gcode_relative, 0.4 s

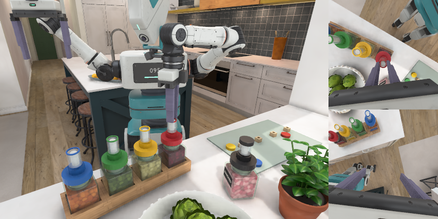R 342 -377 408, 0 0 -100, 0 -100 0, 128. L 480 37 219, 0 0 -100, -89 46 0, 26. Base. Camera 1075 -49 500, -92 9 -39, 10 99 0

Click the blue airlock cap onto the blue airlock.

T2 G91 G1 X0.7 Y1.8 Z4.9 A0.0 B0.0 C0.0 S28.4
